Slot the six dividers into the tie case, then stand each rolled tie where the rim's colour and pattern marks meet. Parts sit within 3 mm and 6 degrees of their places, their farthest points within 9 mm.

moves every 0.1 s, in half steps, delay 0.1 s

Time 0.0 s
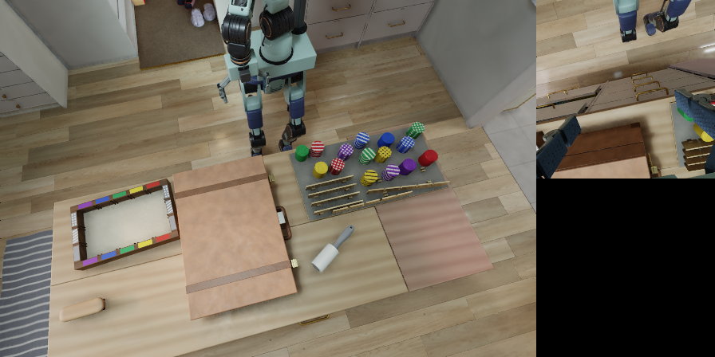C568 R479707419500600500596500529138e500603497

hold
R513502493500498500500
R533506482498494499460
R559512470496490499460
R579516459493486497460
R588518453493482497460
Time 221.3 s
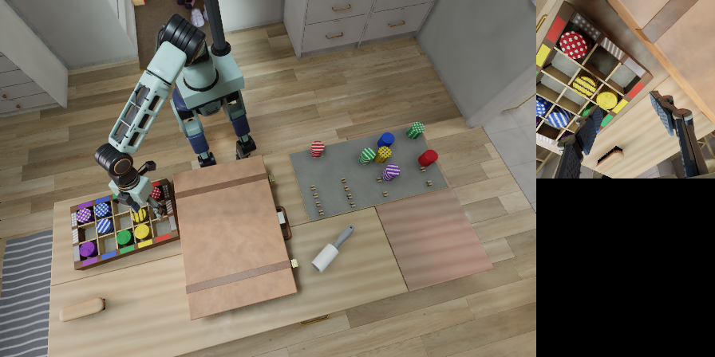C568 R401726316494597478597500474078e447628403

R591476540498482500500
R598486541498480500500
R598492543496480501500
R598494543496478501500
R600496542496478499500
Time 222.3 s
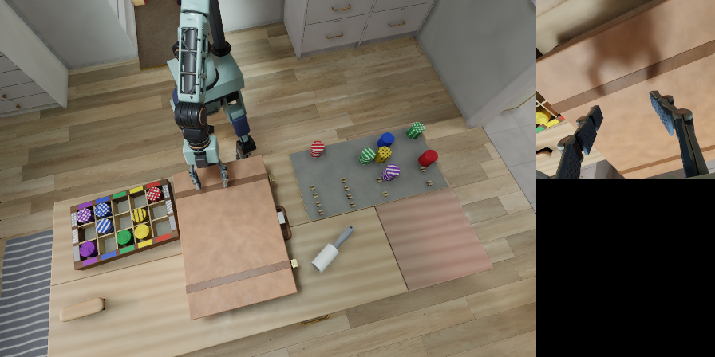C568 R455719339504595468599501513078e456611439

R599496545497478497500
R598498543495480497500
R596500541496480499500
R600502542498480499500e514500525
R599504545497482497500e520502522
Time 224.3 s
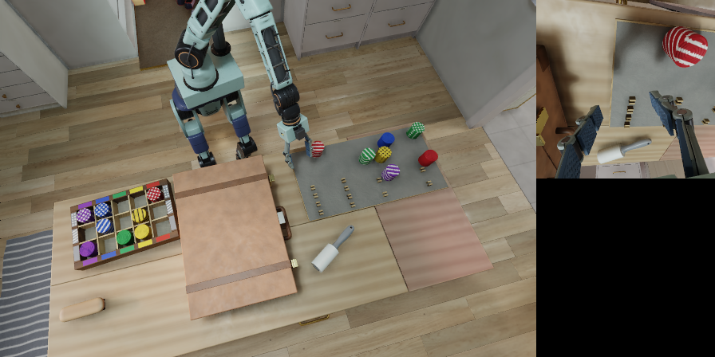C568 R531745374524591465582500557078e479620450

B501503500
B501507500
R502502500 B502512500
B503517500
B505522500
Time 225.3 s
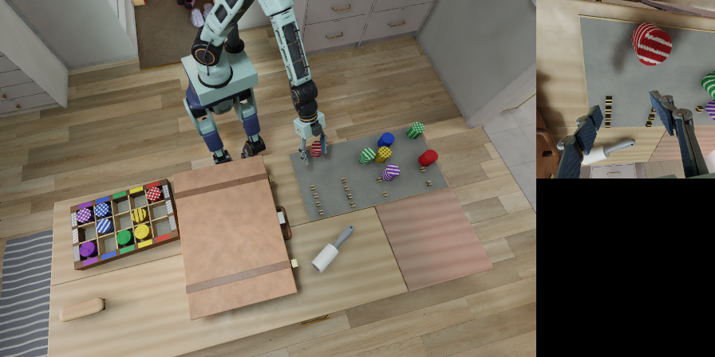C568 R548745378524591466582500557078e496620454

B507536499
B507536499
B507536500
B507536500
B507534500
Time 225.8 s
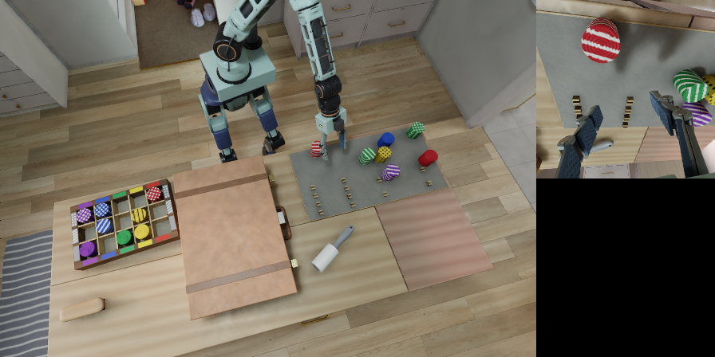C568 R568745383524591465582500557078e515620459

B507531500
B506528500
B505525500
B504522500
B503518500
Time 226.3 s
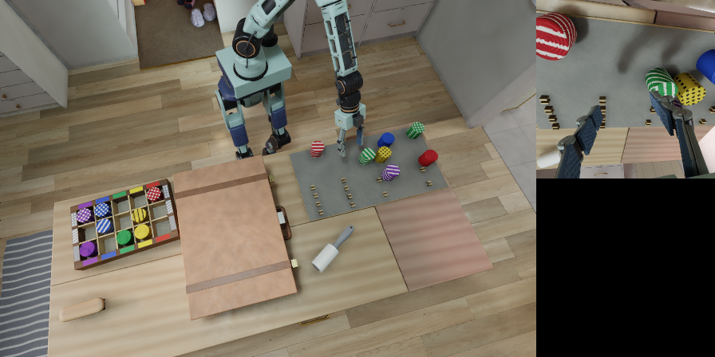C568 R584745387524591465582500557078e532620463

B503514500
B502508500
B501504500
hold
hold
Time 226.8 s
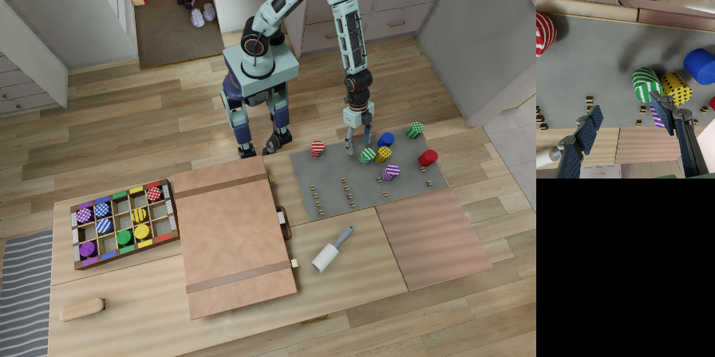C568 R591745389524591465582501557078e539620465

hold
R518496508500498500500
R541490519500496500500
R562486529498492499500
R576482536498490499500
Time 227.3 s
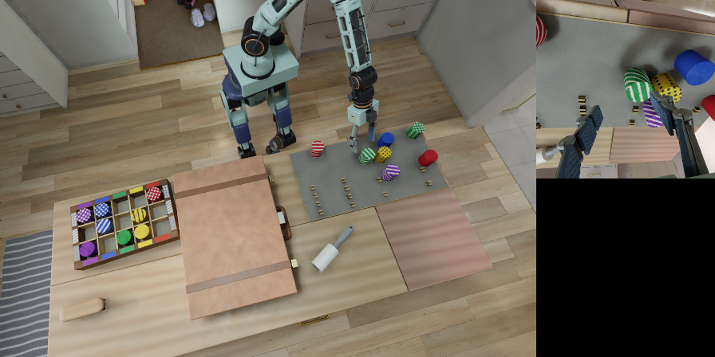C568 R597744392525591466581500559078e540620466

R583480538498488499500
R591478540497484497500
R590480541497482497500
R590480543497480497500
R590484543497480495500
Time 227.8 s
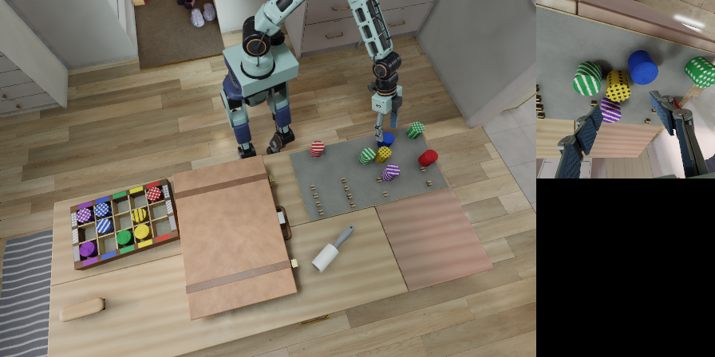C568 R621738402531589467571501570078e546624473

R590486541497478495500
R590492541497478495500e526524506
R590498541497480495500
R590512543499482494500
R587524539499484496500
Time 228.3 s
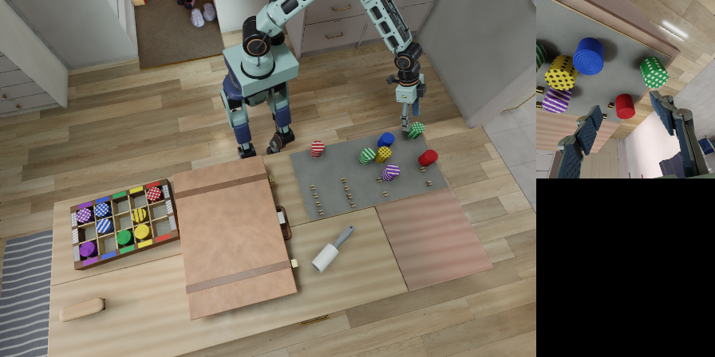C568 R646736414540587472557501582078e553631476

R578538533499488496500
R564548530499490496500
R539546520499492496500
R518536506
R504522501
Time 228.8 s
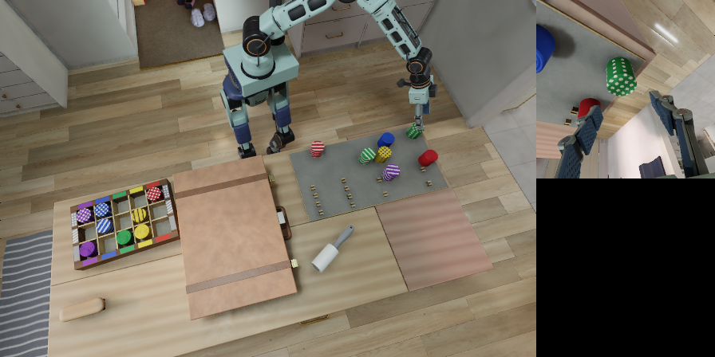C568 R663747421544586475548500588078e563643475

hold
hold
hold
R501508496
R503516493
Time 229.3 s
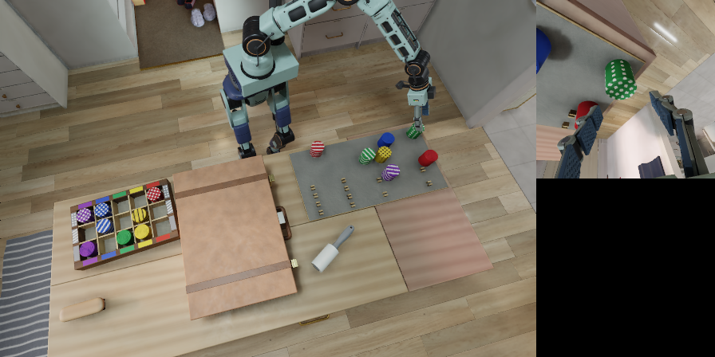C568 R663749421545586475548500588078e564645474

R503520495500498500500
R501520498
R500524498
R500528498
R500524500
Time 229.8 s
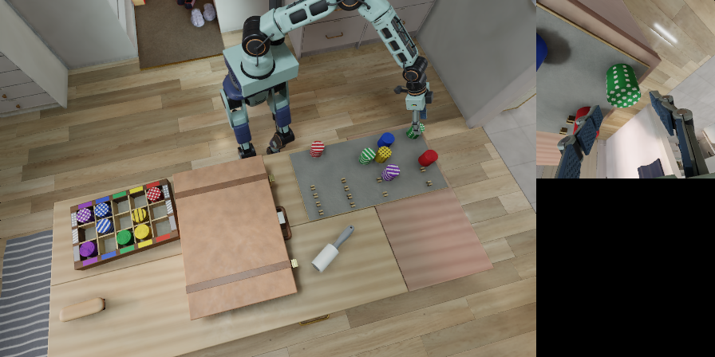C568 R663755420545586476547500588078e566647472

R500518502
R500510500
hold
hold
hold
R500500500500500500471
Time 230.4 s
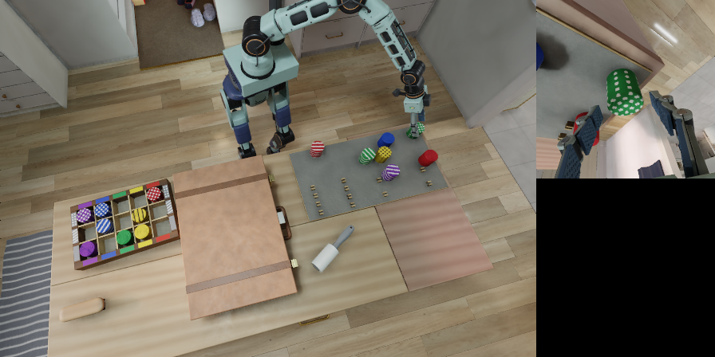C568 R663758420545586476547500588078e567649471

hold
hold
hold
hold
hold
R500488500
